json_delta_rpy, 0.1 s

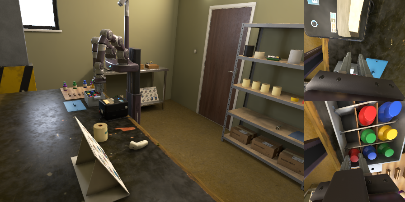R 289 48 981, 0 1 -100, 100 -4 0, 28. L 358 397 1081, 0 0 -100, 100 -1 0, 22. Base. Camera 833 2115 1622, -48 -81 -33, -87 49 5

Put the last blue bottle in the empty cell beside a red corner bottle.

{"right": {"position": {"x": 1.4, "y": -16.0, "z": 8.0}}}
